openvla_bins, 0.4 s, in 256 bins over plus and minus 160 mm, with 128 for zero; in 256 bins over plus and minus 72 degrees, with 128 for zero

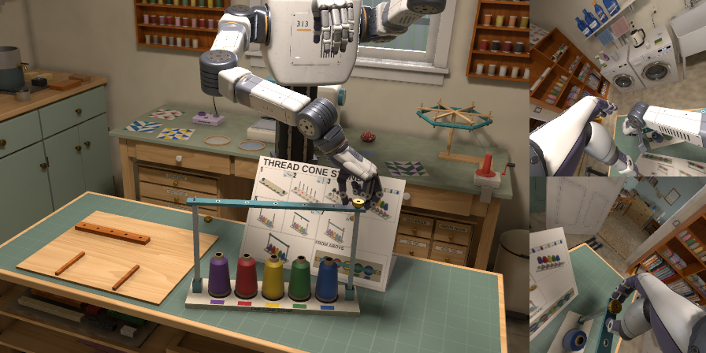R 214 57 1245, -2 91 41, 97 11 -19, 35, tips 15 22 124, 24 72 126, 6 72 125, -10 40 66, -21 39 59. L 130 -298 1194, -2 92 40, -16 -40 90, 96, tips 15 12 123, 21 -106 124, 4 -106 125, -13 -107 122, -28 -104 102. Base. Camera 840, 2 -92 -40

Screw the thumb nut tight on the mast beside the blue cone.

128 128 128 128 99 115 94 128 128 128 128 128 128 128 128 128 128 128 128 128 128 128 128 128 128 128 128 128 255 128 128 128 128 128 128 128 128 128 128 128 128 128 128 128 128 128 128
